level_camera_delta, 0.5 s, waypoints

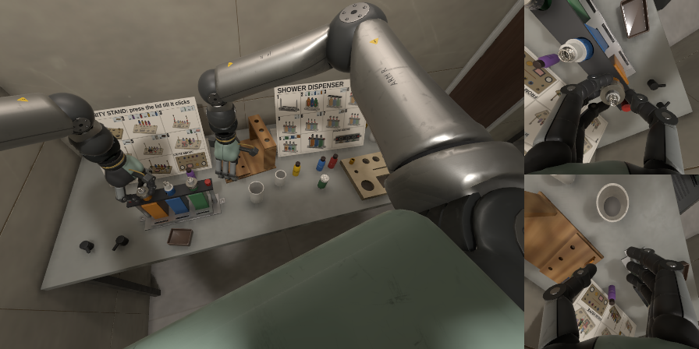R -102 576 427, 0 100 -1, -24 0 -97, 44, tips 0 -32 145, 23 30 147, 0 30 147, -23 30 147. L -375 563 329, 0 100 1, -43 1 -90, 34, tips 0 28 144, 23 -7 147, 0 -24 146, -23 -8 146. Base. Head -26 55. Camera 743, 0 82 57, 100 0 0

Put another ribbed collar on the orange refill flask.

R500500500500500500499t500500500i500500500m500500500r500501500 L498501500500620501502t500501500i500499500m500500500r500497500 B500500500
